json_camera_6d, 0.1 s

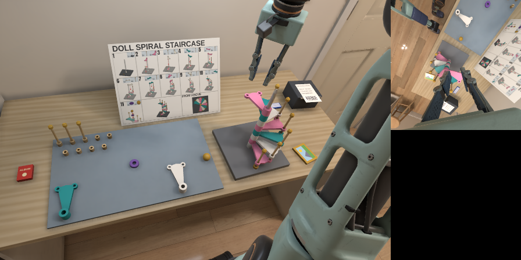R 182 -153 693, -9 61 79, -89 -41 21, 30. Base. Camera 770, 10 -63 -77
{"arm": {"position": [0.182, -0.153, 0.693], "rotation": [-0.451, 0.677, -0.582, -0.887, -0.409, 0.212], "gripper": 0.030}, "base": [0.000, 0.000, 0.000]}

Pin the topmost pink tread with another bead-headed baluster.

{"arm": {"position": [0.119, -0.144, 0.700], "rotation": [-0.463, 0.680, -0.569, -0.883, -0.414, 0.223], "gripper": 0.030}, "base": [0.000, 0.000, 0.000]}
